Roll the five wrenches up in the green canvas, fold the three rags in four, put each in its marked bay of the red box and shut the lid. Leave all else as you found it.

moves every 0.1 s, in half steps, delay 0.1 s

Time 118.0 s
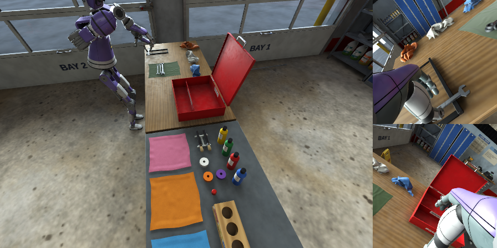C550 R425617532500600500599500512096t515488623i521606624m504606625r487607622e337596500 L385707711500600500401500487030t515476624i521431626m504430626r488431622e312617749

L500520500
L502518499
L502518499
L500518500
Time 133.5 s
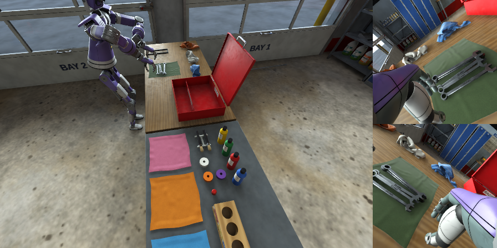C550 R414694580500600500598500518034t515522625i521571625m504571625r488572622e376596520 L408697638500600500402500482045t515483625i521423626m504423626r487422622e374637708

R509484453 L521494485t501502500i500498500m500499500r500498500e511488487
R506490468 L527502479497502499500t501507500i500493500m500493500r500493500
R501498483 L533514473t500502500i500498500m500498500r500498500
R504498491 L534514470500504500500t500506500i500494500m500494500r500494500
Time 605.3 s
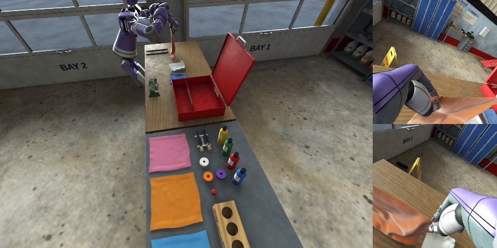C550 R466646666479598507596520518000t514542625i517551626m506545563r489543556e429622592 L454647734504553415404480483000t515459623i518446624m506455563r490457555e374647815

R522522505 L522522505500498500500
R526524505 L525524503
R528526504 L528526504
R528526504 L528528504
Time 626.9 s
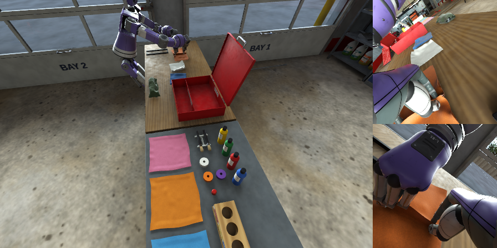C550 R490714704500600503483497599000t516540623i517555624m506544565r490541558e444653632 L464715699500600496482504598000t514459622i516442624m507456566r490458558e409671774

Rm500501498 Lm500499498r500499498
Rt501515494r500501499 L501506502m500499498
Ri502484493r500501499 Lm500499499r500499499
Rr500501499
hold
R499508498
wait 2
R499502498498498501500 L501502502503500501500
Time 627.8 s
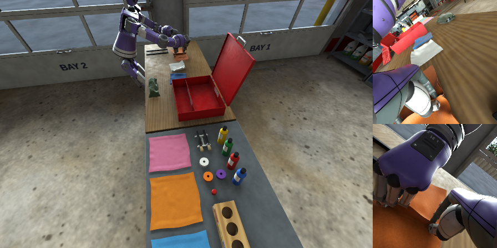C550 R490714704500600503483497599000t517540623i518556624m506545563r490543555e444653632 L464714699500600496482504598000t514459622i516442624m507455563r490457556e409671774

R499496498496498500500 L501496502504500500500
R499492498 L501490502507500500500
R499486498497500499500 L501486502
R499476503 L499476503
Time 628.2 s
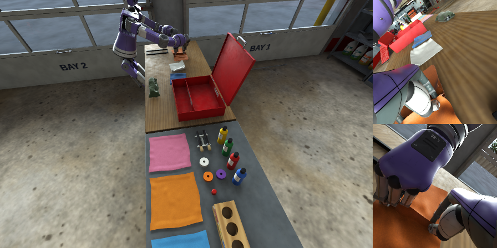C550 R490713704500600501482499598000t517540623i518556624m506545563r490543555e444652632 L465713699500600500482500598000t514459622i516442624m507455563r490457556e410670774

R500468507498498501500 L499466505
R498464508 L498464508
R496462509500500500500 L498464508
R500462507 L498464508
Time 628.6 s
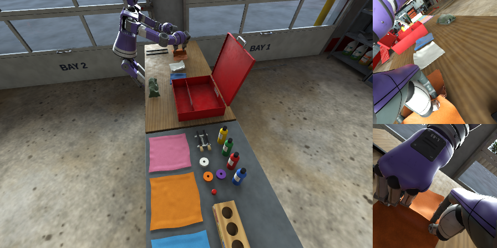C550 R489706705500600500482500598000t517540623i518556624m506545563r490543555e445649631 L464706701500600500482500598000t514459622i516442624m507455563r490457556e411668776

R500464507 L500462507
R498464508 L500464507
R499462510 L498464508
R498464513e508478505 L497464514
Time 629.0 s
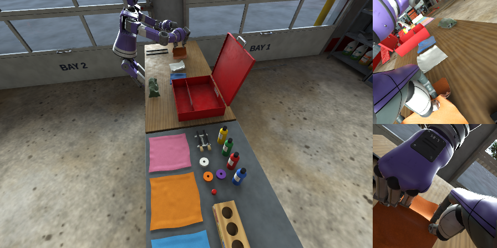C550 R489698707500600500482500598000t517540623i518556624m506545563r490543555e446646631 L464698702500600500482500598000t514459622i516442624m507455563r490457556e412664778

R497466518e507476508 L497464518
R496466521 L497466518
R496466521 L497468518
R496466521 L498466520
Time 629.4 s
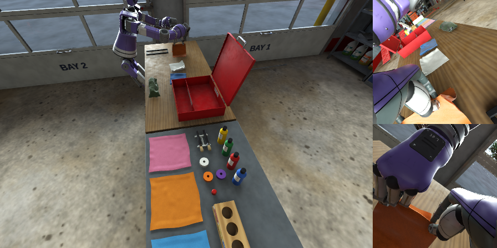C550 R488690711500600500482500598000t517540623i518556624m506545563r490543555e448641632 L463690706500600500482500598000t514459622i516442624m507455563r490457556e412661780

R497466518 L496464521
R497466518 L495466519
R496466521 L497466518
R496466521 L497466518
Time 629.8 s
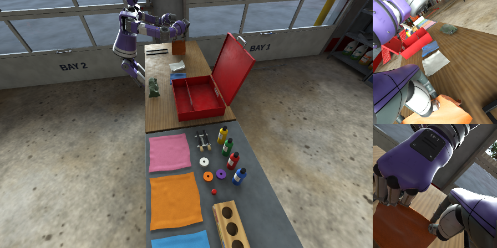C550 R488682715500600500482500598000t517540623i518556624m506545563r490543555e449638635 L462682711500600500482500598000t514459622i516442624m507455563r490457556e412658784

R497468518 L498468520
R497480511 L498480513
hold
hold
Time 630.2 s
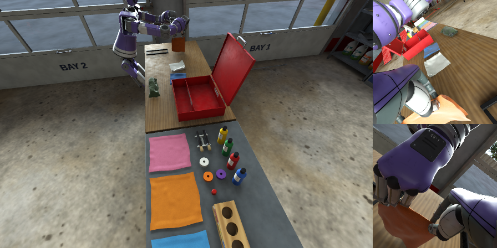C550 R487676718500600500482500598000t517540623i518556624m506545563r490543555e450635637 L462676714500600500482500598000t514459622i516442624m507455563r490457556e412655786

hold
hold
L500502500
R502506496503500501500 L501508495503500501500
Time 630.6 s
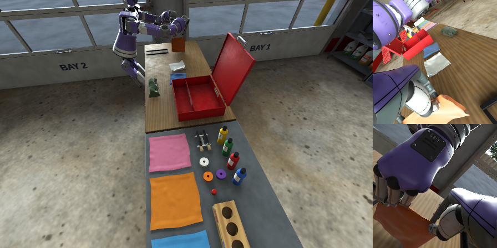C550 R487677718500600500482500598000t517540623i518556624m506545563r490543555e450635637 L462676714500600500482500598000t514459622i516442624m507455563r490457556e412655786

R502514492 L502514492505500501500
R501516490503500501500 L501514490
R502514492504500500500 L501516490504500500500
R502516492504500500500 L501518490504500500500
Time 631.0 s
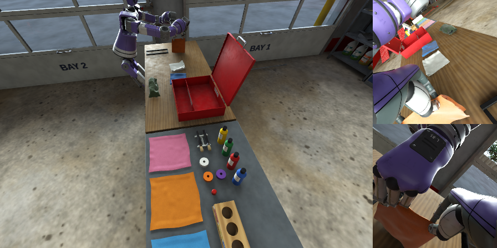C550 R487679717499600502482498598000t517540623i518556624m506545563r490543555e449637636 L462679712499600503482497598000t514459622i516442624m507455563r490457556e413655785

R503516489505500501500 L503516489503500501500
R502512485 L502512485504500502500
R504510479503502501500 L502510480
R504510476503500501500 L503508477504500500500
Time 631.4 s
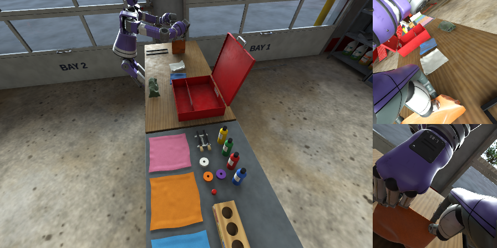C550 R488682714499600505482494598000t516540623i518556624m506545563r490543555e448639633 L463682709498600506482494598000t514459622i516442624m507455563r490457556e414656782

R504510476503500501500e496502481 L504510476
R504510479503500501500 L504510476503500501500
R504508476503500501500 L504508476503500501500
R503508477503500501500 L505508478504500500500
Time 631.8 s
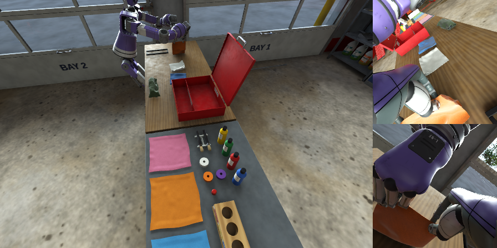C550 R489684709499600508482492598000t517540623i518556624m506545563r490543555e447640629 L464684704498600509482491598000t514459622i516442624m507455563r490457556e417656778

R503510477504500500500 L504510476
R504514476505500501500 L504514476503500501500
R505518474505500501500 L503518475504500500500
R504520472505500501500 L504518472504500500500
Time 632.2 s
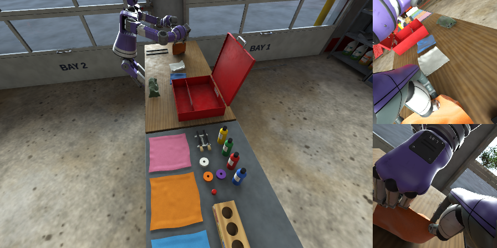C550 R490687704498599511482489598000t517540623i518556624m506545563r490543555e446643625 L465687699498599511483489598000t514459622i516442624m507455563r490457556e419656773

R504520472 L504520472505500501500
R505520474504500502500 L503520475505500501500
R505520474505500501500 L503520475504500500500
R505520474505500501500 L504520472504500500500
